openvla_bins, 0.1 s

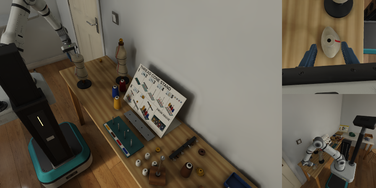R -551 -291 1402, 32 89 33, -72 46 -53, 54. Base. Camera 919, 5 -72 -69

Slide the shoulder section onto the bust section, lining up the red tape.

128 131 130 129 128 128 125 128 128 128
